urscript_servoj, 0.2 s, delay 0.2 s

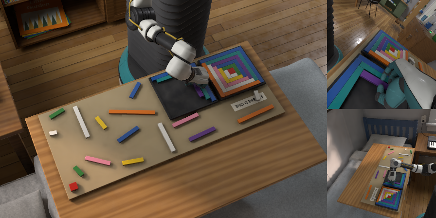R joints 25 25 88 62 -101 -63, 472 -287 27, -7 1 -100, 27 96 -1, 5, tips 17 32 107, 18 59 108, 7 45 63, -10 43 56, -22 42 51. Torso joints 347. Base. Camera 1146 -1094 1563, -37 35 -86, 64 77 4
servoj([0.4424, 0.4425, 1.5277, 1.0796, -1.7681, -1.1063])
rq_move(242)
set_thumb([0.017, 0.032, 0.107])
set_index([0.018, 0.059, 0.108])
set_middle([0.007, 0.045, 0.063])
set_ring([-0.010, 0.043, 0.056])
set_little([-0.022, 0.042, 0.051])
set_torso([0.347])
set_base([0.000, 0.000, 0.0000])

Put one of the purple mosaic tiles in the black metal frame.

servoj([0.4448, 0.4348, 1.5261, 1.0714, -1.7682, -1.1063])
rq_move(231)
set_thumb([0.017, 0.028, 0.107])
set_index([0.018, 0.062, 0.109])
set_middle([0.007, 0.044, 0.063])
set_base([0.000, 0.000, 0.0005])
